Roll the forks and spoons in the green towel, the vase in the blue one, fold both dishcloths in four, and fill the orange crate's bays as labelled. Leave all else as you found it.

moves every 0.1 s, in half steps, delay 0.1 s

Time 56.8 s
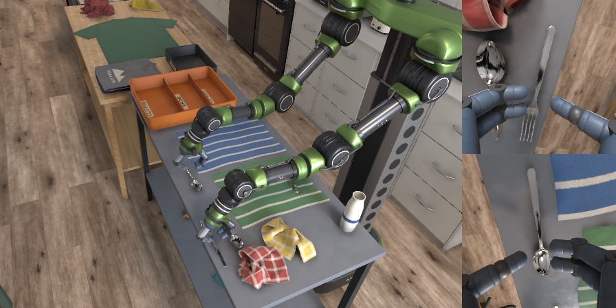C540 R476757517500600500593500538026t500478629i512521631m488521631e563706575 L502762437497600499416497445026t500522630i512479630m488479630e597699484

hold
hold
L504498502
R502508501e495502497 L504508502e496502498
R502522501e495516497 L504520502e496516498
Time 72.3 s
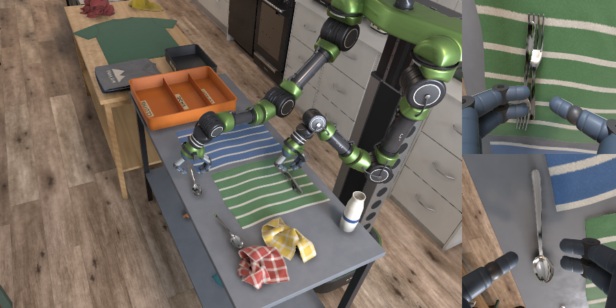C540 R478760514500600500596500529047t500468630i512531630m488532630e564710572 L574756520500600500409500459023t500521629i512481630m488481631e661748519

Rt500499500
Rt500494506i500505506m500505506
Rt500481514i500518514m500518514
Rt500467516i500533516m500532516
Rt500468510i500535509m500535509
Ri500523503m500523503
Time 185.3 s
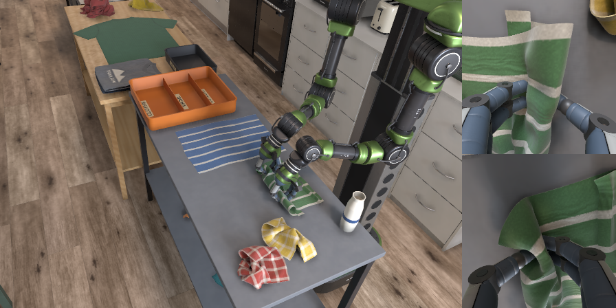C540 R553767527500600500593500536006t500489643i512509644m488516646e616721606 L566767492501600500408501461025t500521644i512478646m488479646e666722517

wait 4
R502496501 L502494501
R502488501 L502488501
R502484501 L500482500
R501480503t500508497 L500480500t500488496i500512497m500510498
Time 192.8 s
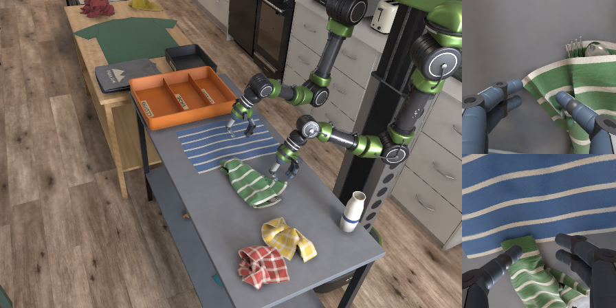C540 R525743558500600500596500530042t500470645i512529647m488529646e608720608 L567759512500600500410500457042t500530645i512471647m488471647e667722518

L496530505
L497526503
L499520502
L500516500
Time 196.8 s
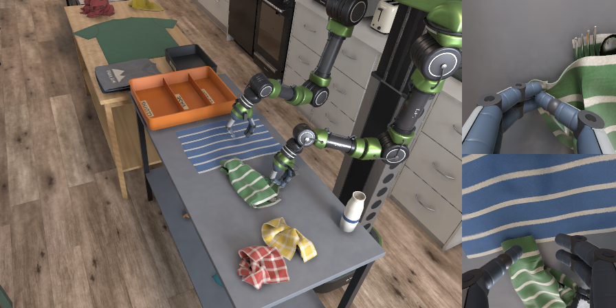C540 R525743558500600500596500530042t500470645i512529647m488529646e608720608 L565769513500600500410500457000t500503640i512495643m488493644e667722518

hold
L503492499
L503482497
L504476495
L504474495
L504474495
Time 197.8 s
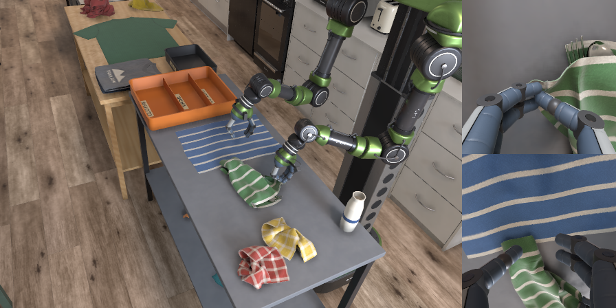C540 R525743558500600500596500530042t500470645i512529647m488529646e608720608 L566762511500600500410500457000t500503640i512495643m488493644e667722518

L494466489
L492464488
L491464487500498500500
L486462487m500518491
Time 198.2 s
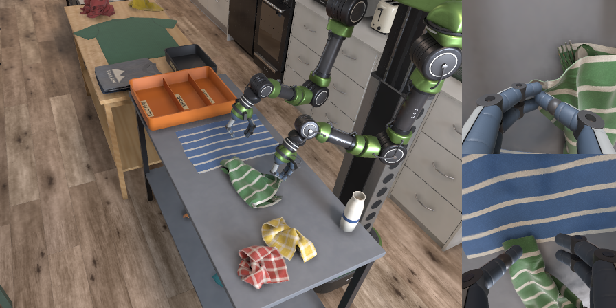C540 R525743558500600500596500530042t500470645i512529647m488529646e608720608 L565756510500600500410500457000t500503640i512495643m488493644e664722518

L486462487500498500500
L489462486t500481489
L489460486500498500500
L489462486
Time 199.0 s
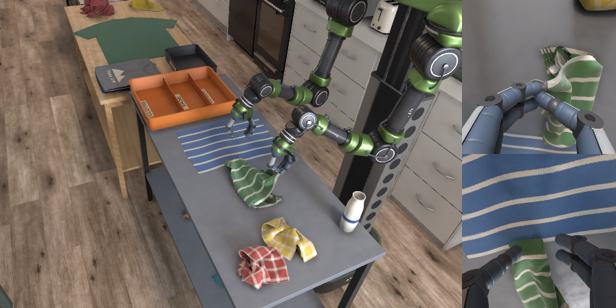C540 R525743558500600500596500529042t500470645i512529647m488529646e608720608 L560743505500600500410500455000t500503641i512495644m488493644e655721517

L474468484
L472470485
L468468483
L467470485
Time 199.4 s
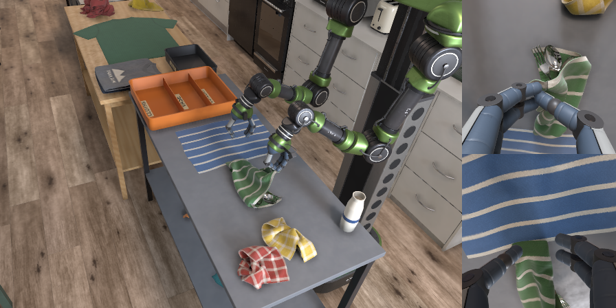C540 R525743558500600500596500530042t500470645i512529647m488529646e608720608 L555737502500600500411500455000t500503641i512495644m488494644e648719516

L466470484
L466470484
L467470485
L468470483
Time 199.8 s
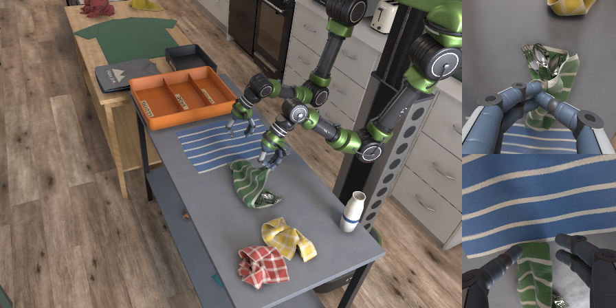C540 R525743558500600500596500530042t500470645i512529647m488529646e608720608 L549732499500600500411500455000t500503641i512495644m488493644e640717515

L470472484
L479480488
hold
hold
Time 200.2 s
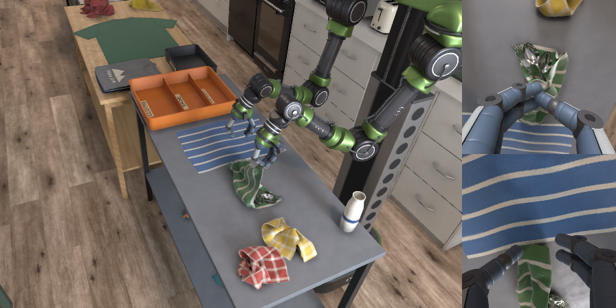C540 R525743558500600500596500530042t500470645i512529647m488529646e608720608 L543727496500600500411500455000t500503641i512495644m488494644e633714513

hold
hold
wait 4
L501496503
L492490503
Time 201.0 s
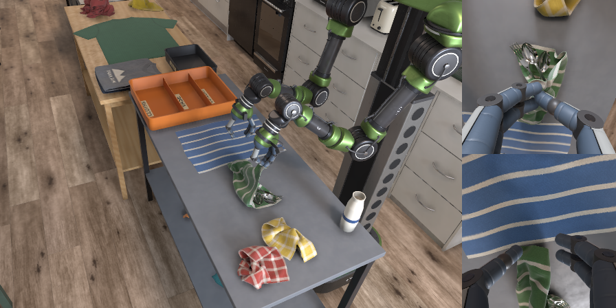C540 R525743558500600500596500529042t500470645i512529647m488529646e608720608 L543727496500600500411500455000t500503641i512495644m488494644e633714513

L483482503
L477478502
L475476502
L474476503
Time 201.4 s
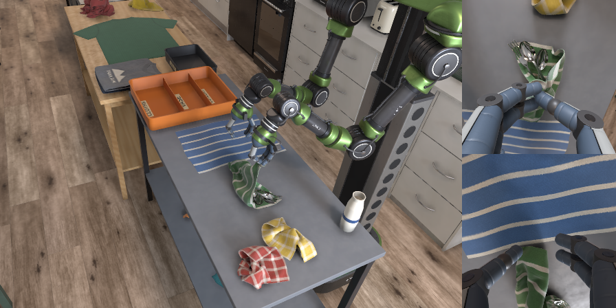C540 R525743558500600500596500529042t500470645i512529647m488529646e608720608 L540725496500600500411500455000t500503641i512495644m488494644e630713513

L476474504
L476474504
L477474502
L475474502
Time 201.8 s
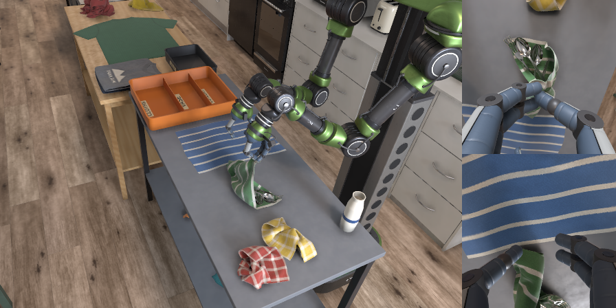C540 R525743558500600500596500530042t500470645i512529647m488529646e608720608 L535721497500600500411500455000t500503641i512495644m488494644e624710513

L475476502
L474476503
L476476504
L476476504
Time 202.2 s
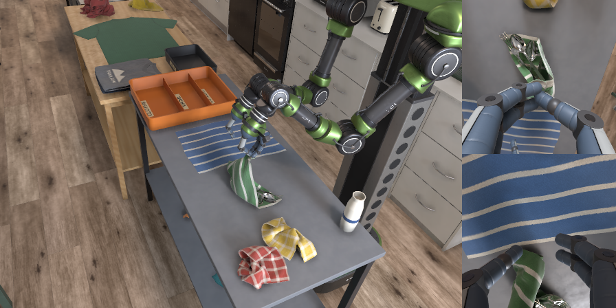C540 R525743558500600500596500530042t500470645i512529647m488529646e608720608 L530717497500600500411500455000t500503641i512495644m488494644e619707513

L478476505
L478476505
L478476505
L477478502
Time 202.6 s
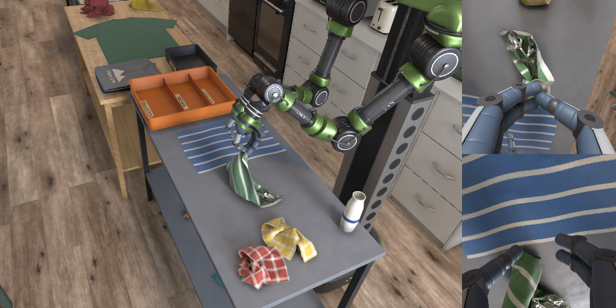C540 R525743558500600500596500530042t500470645i512529647m488529646e608720608 L526713498500600500411500455000t500503641i512495644m488494644e614703513

L477478502
L478478505
L480478506
L488484503
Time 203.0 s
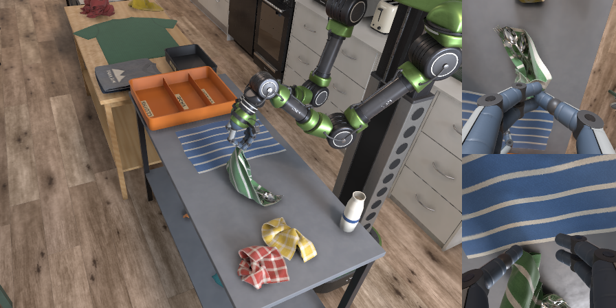C540 R525743558500600500596500530042t500470645i512529647m488529646e608720608 L521709499500600500411500455000t500503641i512495644m488494644e609700513

hold
L500496500
hold
hold
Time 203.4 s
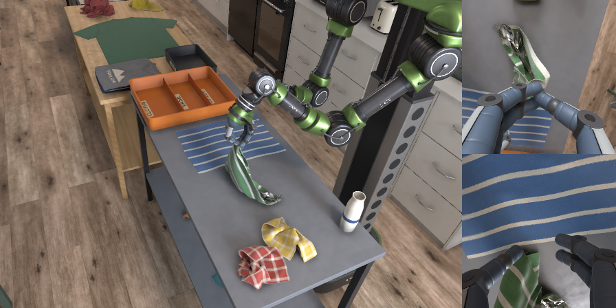C540 R525743558500600500596500530042t500470645i512529647m488529646e608720608 L519707499500600500411500455000t500503641i512495644m488494644e607698513

hold
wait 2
R510500498 L515500500
R517500497 L528504502
R524502496500498500500 L536506503
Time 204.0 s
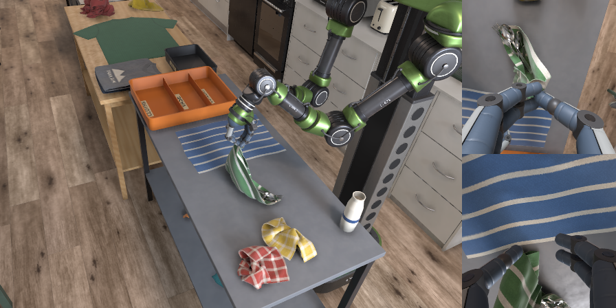C540 R525743558500600500596500530042t500470645i512529647m488529646e608720608 L520708499500600500411500455000t500503641i512495644m488494644e608698513

R524500496 L538506504
R525502494 L538506504
R523502493500498500500 L538506504
R522502495 L538508504
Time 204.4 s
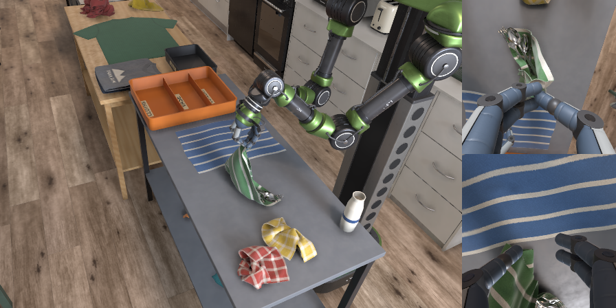C540 R529744557500600500595500530042t500470645i512529647m488529646e611720609 L526709500500600500411500455000t500503641i512495644m488494644e612702514

R522502495500496500500 L538508504
R522502495 L538508504
R523502493 L538510504
R521502492 L535512505
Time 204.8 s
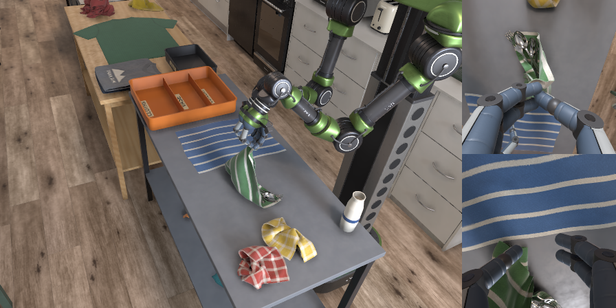C540 R533744556500600500595500532042t500470645i512529647m488529646e613721610 L533711501500600500411500455000t500503641i512495644m488494644e617706514

R521502492500498500500 L533516504
R519504491 L532518502
R519504491 L532520502
R520504490 L532520502
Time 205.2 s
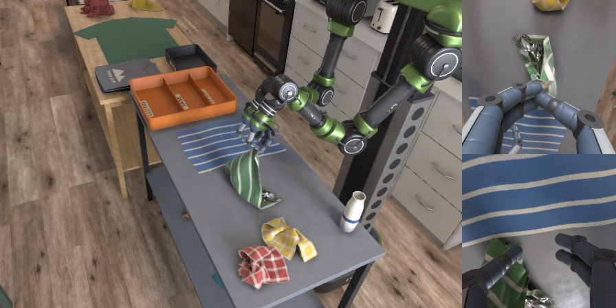C540 R536745554500600500594500533042t500470645i512529647m488529646e615721611 L538714501500600500411500455000t500503641i512495644m488494644e622709515

R520504490 L532522502
R518504489499498502500 L532520502
R518504491 L534522503
R519504491 L532520502
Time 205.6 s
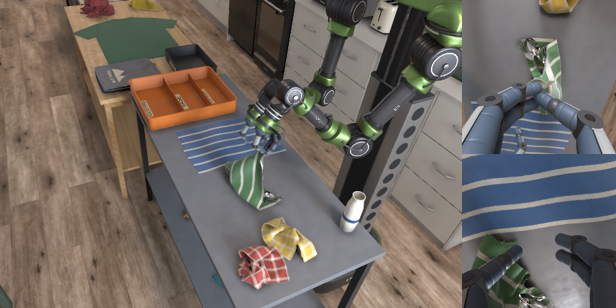C540 R539746552500600500594500534042t500470645i512529647m488529646e616721612 L544718501500600500411500455000t500503641i512495644m488494644e628712515

R519504491 L531520504
R514502493 L522512501
hold
hold
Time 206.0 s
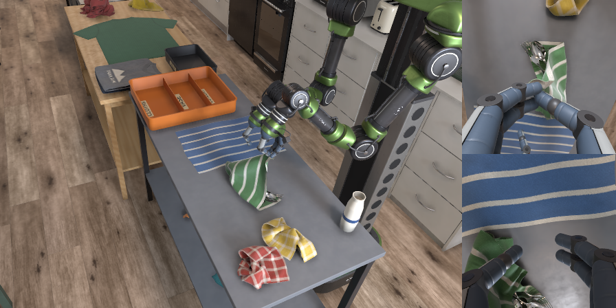C540 R542747551500600500594500534042t500470645i512529647m488529646e618721613 L548721502500600500411500455000t500503641i512495644m488494644e634715515

L502500501
hold
hold
hold
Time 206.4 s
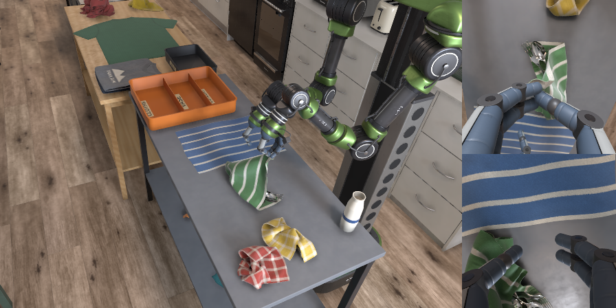C540 R542747551500600500594500534042t500470645i512529647m488529646e618721613 L548721502500600500411500455000t500503641i512495644m488494644e634715515

R504506482500498500500t500504500i500495500m500496500 L503502499
R504516462500496500500t500505500 L503506497
R504520449500494500500m500495500 L504510495
R506522445500494500500t500504499i500497499 L504510495
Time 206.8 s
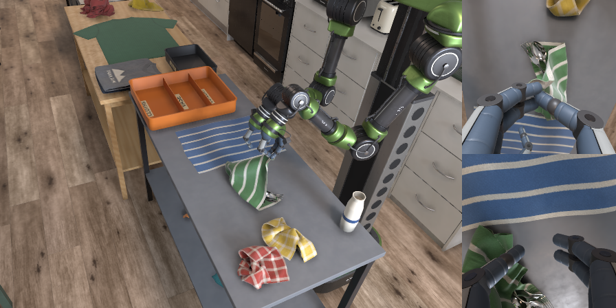C540 R542749547500600500594500535035t500474645i512525647m488526646e617721612 L548722501500600500411500455000t500503641i512495644m488494644e635715515

R507520446500494500500t500501500i500499500 L504510495
R506520448500494500500 L504510495
R507520448500494500500 L504510495
R505520447500494500500 L504510495
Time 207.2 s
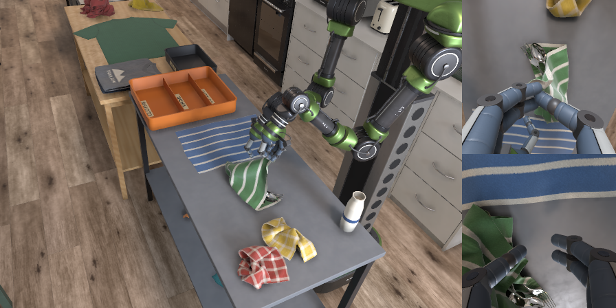C540 R543752537500600500592500539032t500475645i512524647m488524646e614721607 L549724500500600500411500455000t500503641i512495644m488494644e636716515

R505522447498494499500 L504510495
R504522449 L504510495
R505522460498496499500
R503522475499498502500
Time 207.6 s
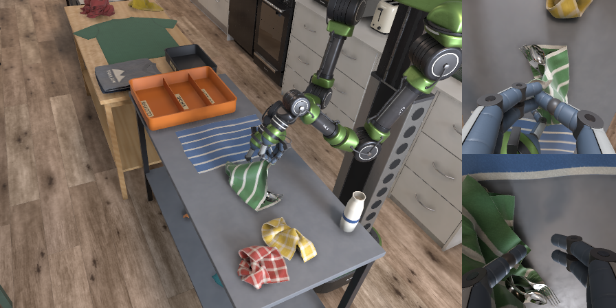C540 R543757528501600500591499542032t500475645i512524647m488523646e611720602 L549726499500600500411500455000t500503641i512495644m488494644e637716515

R502524486
R501524489
R501524489
R501524489
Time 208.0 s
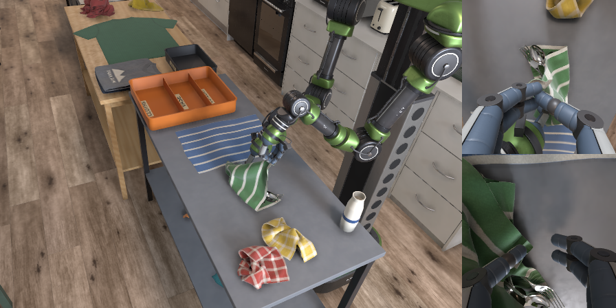C540 R543761525500600500591500542032t500475645i512524647m488523646e611719601 L549726499500600500411500455000t500503641i512495644m488494644e638716515

R502520492
R502516496
R500512500
R502512501
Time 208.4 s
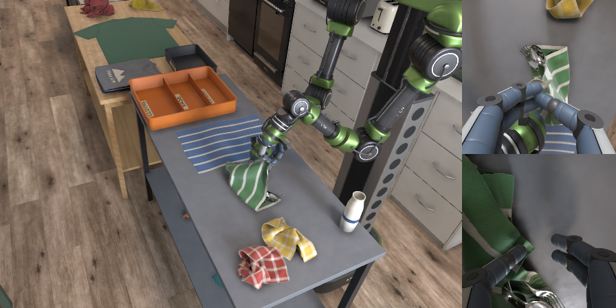C540 R543765523500600500591500542032t500475645i512524647m488523646e610719600 L549726499500600500411500455000t500503641i512495644m488494644e638716515

R501512503
R502512501
R502512501
R504510502
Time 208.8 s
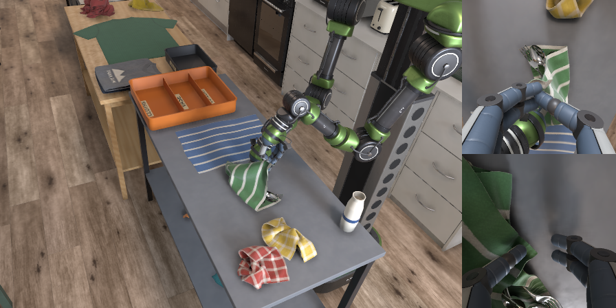C540 R543767523500600500591500542032t500475645i512524647m488523646e610719600 L549726499500600500411500455000t500503641i512495644m488494644e638716515

R510506507
R516502512
R521502516
R522500519
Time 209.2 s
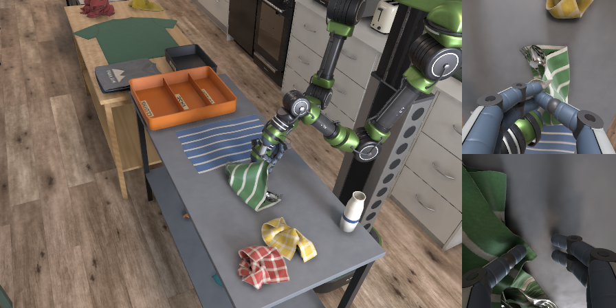C540 R545768524500600500591500542032t500475645i512524647m488523646e611719601 L549726499500600500411500455000t500503641i512495644m488494644e638716515

R524500520
R525500518
R523502517
R523500517
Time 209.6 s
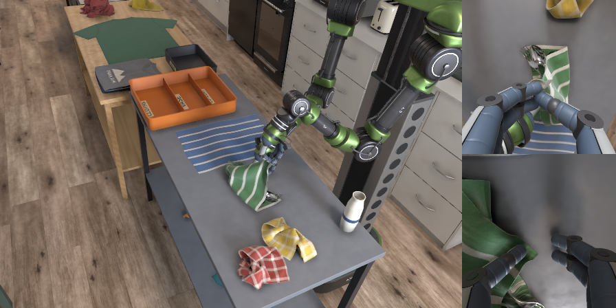C540 R549768527500600500591500542032t500475645i512524647m488523646e614720605 L549726499500600500411500455000t500503641i512495644m488494644e638716515

R523500517
R525500518
R523500517
R523500517t500499500i500501500m500502500
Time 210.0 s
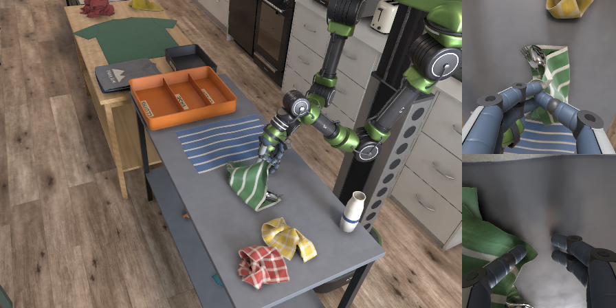C540 R553768530500600500591501542032t500475645i512524647m488523646e617721609 L549726499500600500411500455000t500503641i512495644m488494644e638716515

R516494512
R508488506t500498501
R504480502
R501478498
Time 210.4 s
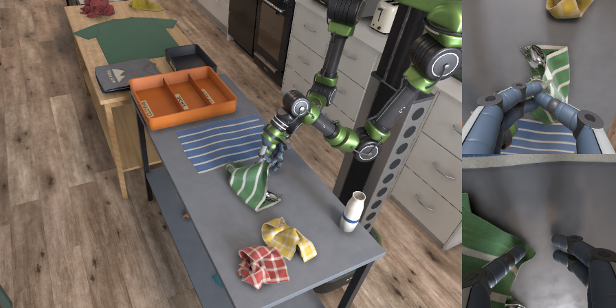C540 R555767532500600500591500542035t500473646i512525647m488525646e619721611 L549726499500600500411500455000t500503641i512495644m488494644e638716515

R502478501t500501500
R500480500t500501499
R491482496
R479486488
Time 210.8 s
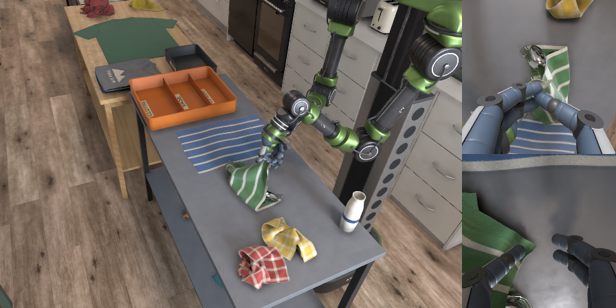C540 R555763532500600500591500542034t500474646i512525647m488525646e619721611 L549726499500600500411500455000t500503641i512495644m488494644e638716515

R472488485
R469490481
R469490481
R471490482
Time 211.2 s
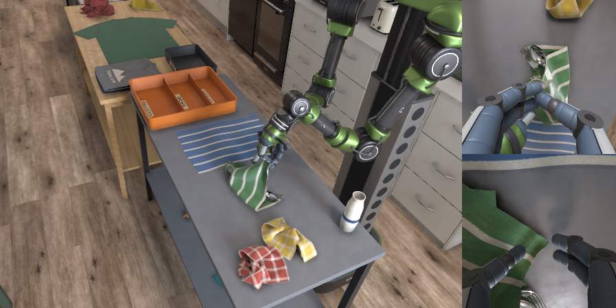C540 R550762529500600500591500542034t500474645i512525647m488525646e616721607 L549726499500600500411500455000t500503641i512495644m488494644e638716515

R481492489
hold
hold
hold
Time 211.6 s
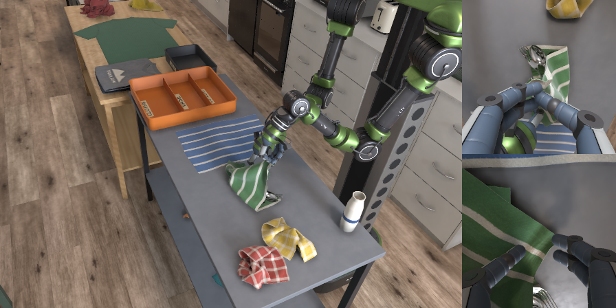C540 R546761527500600500591500542034t500474645i512525647m488525646e613720603 L549726499500600500411500455000t500503641i512495644m488494644e638716515

R498508499
R496516498
R495522497
R495522497
R496520498
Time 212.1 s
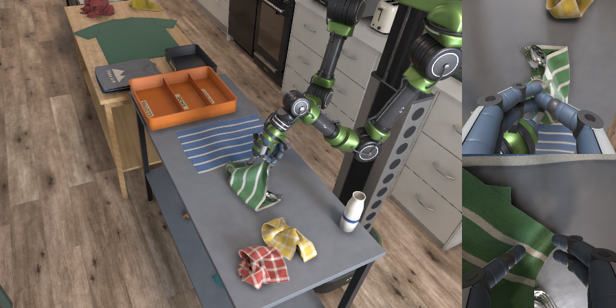C540 R546763527500600500591500542034t500474645i512525647m488525646e613720603 L549726499500600500411500455000t500503641i512495644m488494644e638716515

R498516499
R500514500
R502512501
R502512501
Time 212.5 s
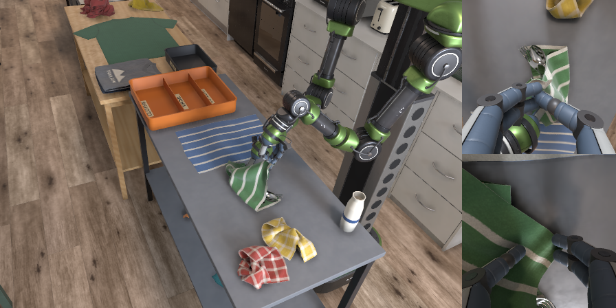C540 R545766526500600500591500542034t500474645i512525647m488525646e612720603 L549726499500600500411500455000t500503641i512495644m488494644e638716515

R502510501
hold
hold
hold
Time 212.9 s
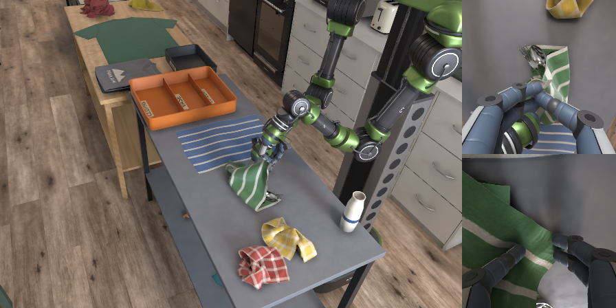C540 R545768526500600500591500542034t500474645i512525647m488525646e612720603 L549726499500600500411500455000t500503641i512495644m488494644e638716515

hold
Rt500502500i500498500m500498500
Rt500509497i500493498m500493498
Rt500519493i500485495m500485496
Rt500524490i500481494m500481494
Rt500514495i500488497m500488497
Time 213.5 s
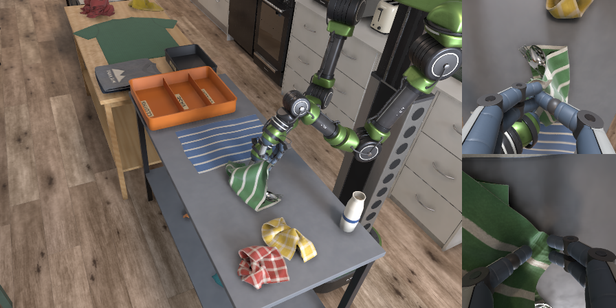C540 R545769526500600500591500542012t500487641i512515644m488516644e612720603 L549726499500600500411500455000t500503641i512495644m488494644e638716515

Rt500487506i500509504m500508504
hold
Rm500511504
Rt500494502
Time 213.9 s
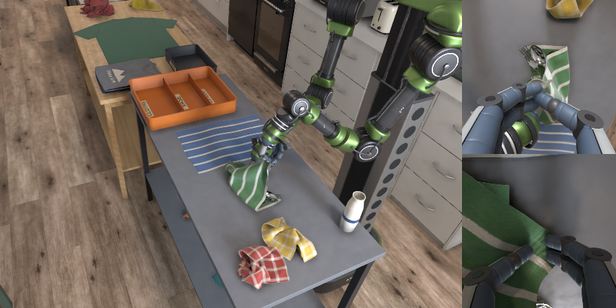C540 R545768526500600500591500542019t500481644i512517646m488517646e612720603 L549726499500600500411500455000t500503641i512495644m488494644e638716515

Ri500504501m500504501
R502498501m500504501
Rt500498501
Ri500503501
R502500501t500499500m500503500
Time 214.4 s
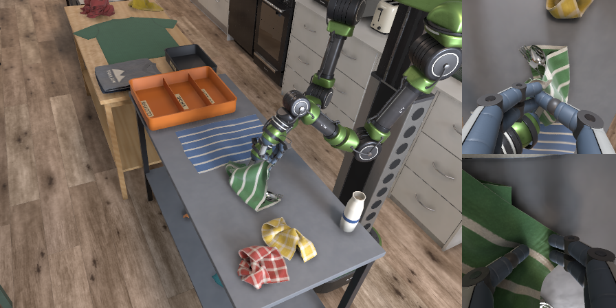C540 R545768526500600500591500542026t500478646i512521646m488521647e612720603 L549726499500600500411500455000t500503641i512495644m488494644e638716515

hold
Rm500501500
R502504501
Rt500501500
Rt500504499i500498500m500498500
Rt500508497i500494498m500494498
Rt500511496i500491497m500491497
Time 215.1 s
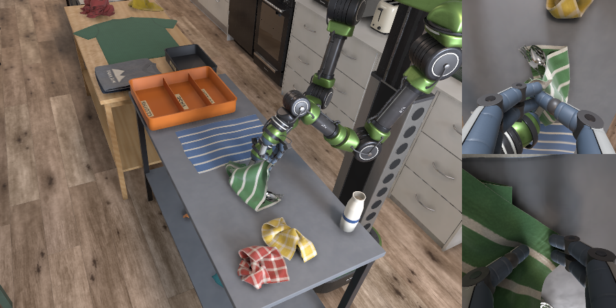C540 R545768526500600500591500542024t500480645i512521646m488522646e612720603 L549726499500600500411500455000t500503641i512495644m488494644e638716515

Rt500507497i500493498m500493498
Rt500502500i500498500m500498500
Rt500491504i500507503m500506503
Ri500509503m500507503
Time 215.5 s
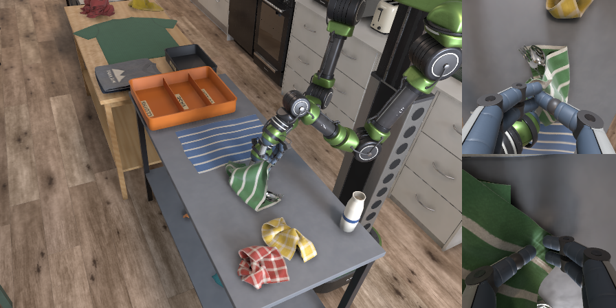C540 R545769526500600500591500542010t500487642i512514644m488515644e612720603 L549726499500600500411500455000t500503641i512495644m488494644e638716515

Rt500493502i500510503m500508503
Rt500495501i500508502
Rt500495501i500507502m500506502
Rt500504501i500497501m500496501
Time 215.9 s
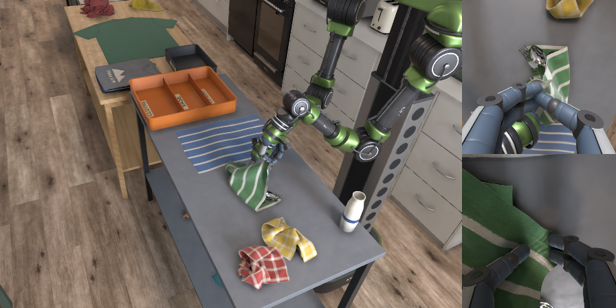C540 R545768526500600500591500542024t500479645i512520646m488520647e612720603 L549726499500600500411500455000t500503641i512495644m488494644e638716515

Rt500505500m500495500
Rt500506500i500495500m500494500
Rt500506500i500494500m500494500
Rt500506500i500494500m500494500
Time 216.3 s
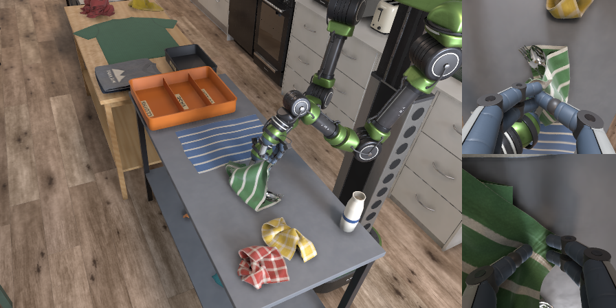C540 R545768526500600500591500542016t500484646i512517647m488515647e612720603 L549726499500600500411500455000t500503641i512495644m488494644e638716515

Rt500506500i500495500m500494500
Rt500506500i500495500m500494500
Rt500505500i500495500m500494500
Rt500505500i500495500m500495500
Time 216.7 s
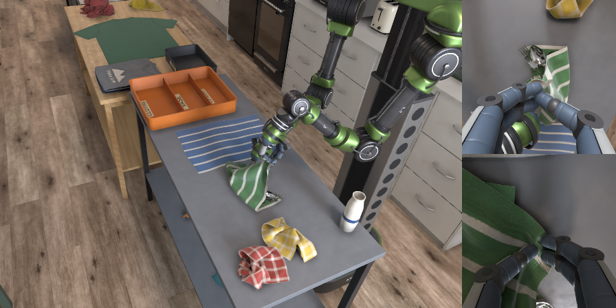C540 R545768526500600500591500542002t500491646i512510647m488508647e612720603 L549726499500600500411500455000t500503641i512495644m488494644e638716515

Rt500505500i500495500m500494500
Rt500505500i500495500m500495500
Rt500505500i500495500m500495500
Ri500494500
